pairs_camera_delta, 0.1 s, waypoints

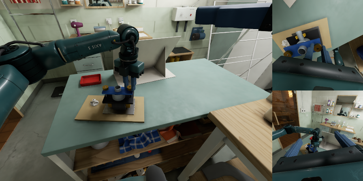R 137 -145 178, -68 -40 61, 67 -67 32, 110. L -27 -17 499, 0 78 63, 86 32 -40, 25. Base. Camera 435, 0 -78 -62

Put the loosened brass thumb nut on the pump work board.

R: position x=+0 y=+0 z=+0 | L: position x=+0 y=+0 z=+0 rotation rx=+0.0 ry=-22.7 rz=-18.8 grip=-25 | base forward=+0 left=+0 turn_left=+0.0
